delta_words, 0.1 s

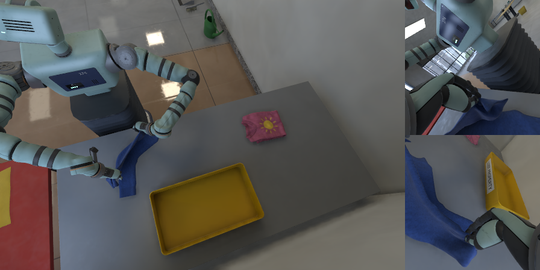R -374 906 171, -25 97 6, 94 26 -21, 0, tips 11 34 103, 17 45 105, 3 46 104. L -285 906 403, -31 95 8, 92 32 -24, 0, tips 13 -42 101, 21 -44 104, 4 -48 105. Base. Camera 998, 4 92 39, 100 -4 0

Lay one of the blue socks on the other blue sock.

R right 15 down 14 near 5 tipleft 1t505523489i500482491m501493497 L right 15 down 14 near 4 tipleft 1t503484491i496512494m500509496
